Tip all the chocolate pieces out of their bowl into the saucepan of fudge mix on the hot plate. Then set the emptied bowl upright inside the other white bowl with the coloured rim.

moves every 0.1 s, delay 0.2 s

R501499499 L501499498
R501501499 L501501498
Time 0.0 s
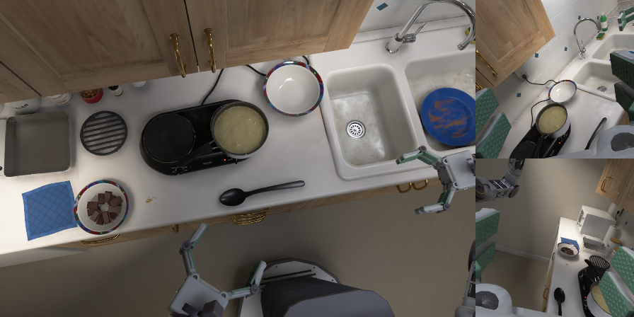C575 R598715292403507476476504597112e686787249 L496677257547529583585511448112e420738168

R501508498e499509501 L501508499e500508499
R501516498e499518501 L500516499e500516499
R500524499e499524500 L501524499e500525501
R500524499e500523499 L501524499e500526503
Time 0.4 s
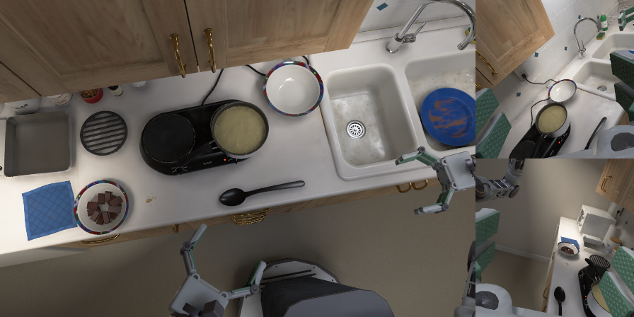C575 R598718292403507476476504597112e686788248 L496680256547529583585511448112e420740169

R501522499e500522500 L501523498e500524501
R501520498e499521501 L500520498e500521499
R501518498e499520502 L500518498e500518498
R501517498e499519503 L501516498e500516497
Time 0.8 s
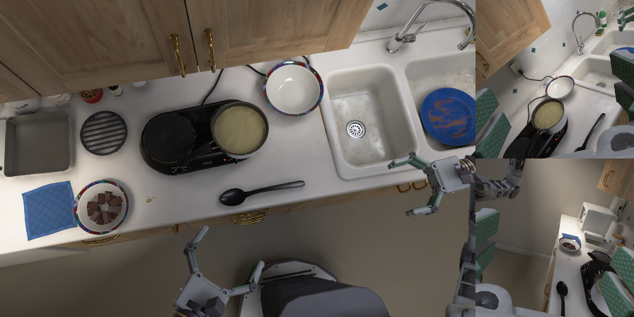C575 R598728292403507476476504597112e686798247 L496691257548529583585511448112e420752170

R501512499e499516506 L501512498e500509493
hold
hold
hold
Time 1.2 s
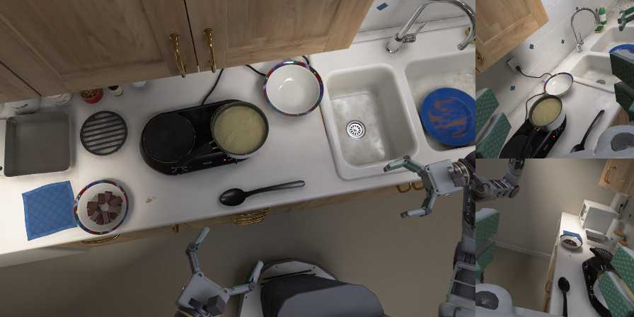C575 R598735292403507476476504597112e685807248 L496698256547529583585511448112e420758169

hold
L501500499
L500501499
L495506499500500501500
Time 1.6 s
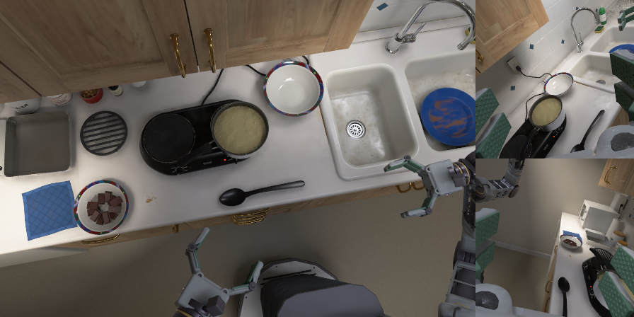C575 R598735292403507476476504597112e685807249 L496697256547529583585511448112e420758168

L489513500499499502500
L481524501497499504500
L474532501496498506496
L469538501496498507500
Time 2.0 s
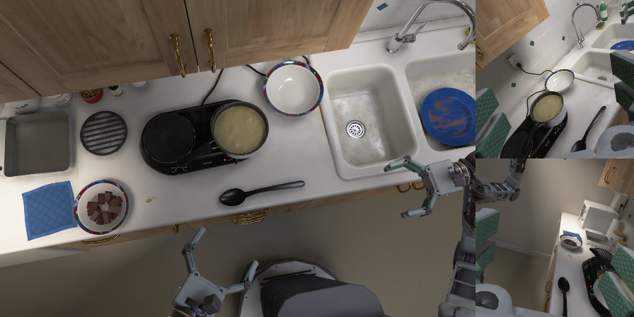C575 R598735292403507476476504597112e685807249 L493701257546531583585512449112e420763171

L466542501496498508492
L466543501495497508500
L466543501494497509494
R501499498 L466543501494497509500
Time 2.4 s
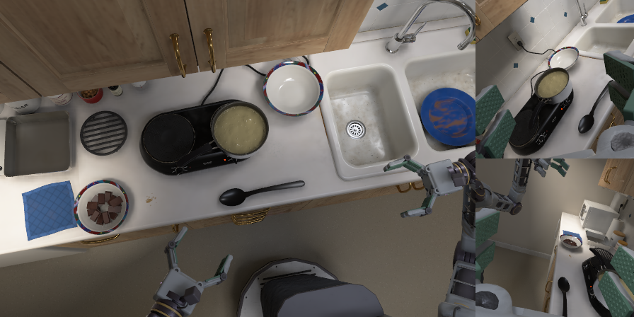C575 R598735292403507476476504597112e685807249 L479719258541539583585517450103e424784180

L466543502494497509493
L466543502494497510500
L465544503494497510491
L466543503494497510500
